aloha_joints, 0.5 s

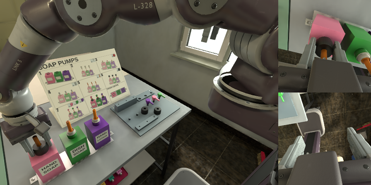R joints 17 4 17 119 0 40 -16, 349 -274 362, 0 -1 -100, 0 -100 1, 94. L joints 45 68 17 49 0 45 -39, 433 564 122, 0 0 -100, 11 -99 0, 37. Torso joints 860. Base. Camera 35 536 519, 59 -59 -55, -68 -73 5
[0.788, 1.193, 0.300, 0.851, -0.003, 0.792, -0.680, 0.40, 0.289, 0.062, 0.297, 2.080, -0.006, 0.701, -0.285, 1.00, 0.860, 0.000, 0.000, 0.000]

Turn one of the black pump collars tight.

[0.788, 1.198, 0.298, 0.847, -0.005, 0.791, -1.468, 0.37, 0.288, 0.062, 0.297, 2.080, -0.007, 0.701, -0.283, 1.00, 0.860, 0.000, 0.000, 0.000]
